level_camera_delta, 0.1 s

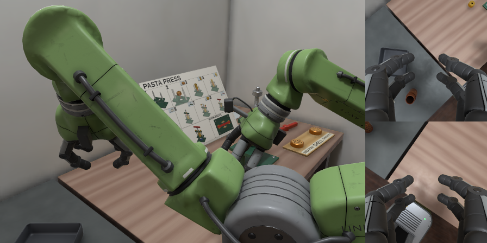R 97 344 556, -50 86 7, 12 -1 99, 39, tips 19 -27 146, 18 28 146, -18 28 146, -18 -28 146. L -147 262 472, -5 86 51, 100 0 9, 38, tips 18 27 147, 18 -27 146, -18 -27 146, -18 27 146. Base. Camera 522, 0 39 92, 100 0 0

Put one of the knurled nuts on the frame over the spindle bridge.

R492509550502513505501i500500500m500500500r500500500 L500500500500500500501i500500500m500500500r500500500 B500500500
